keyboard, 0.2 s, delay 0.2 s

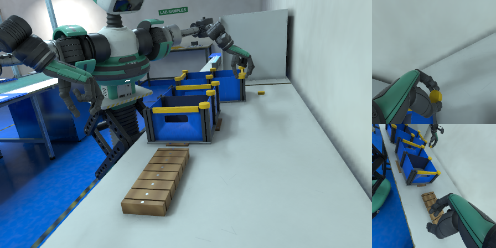R -278 176 631, -1 100 0, 91 1 42, 21, tips 15 28 125, 24 64 126, 7 65 125, -10 40 66, -21 39 60. L 228 228 1146, 1 100 0, -100 1 -5, 27, tips 15 -22 124, 24 -60 126, 6 -67 125, -10 -41 57, -22 -41 51. Base. Camera 1184, -4 35 93, 100 10 0

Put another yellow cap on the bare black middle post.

L> a54 r4 s25 x15
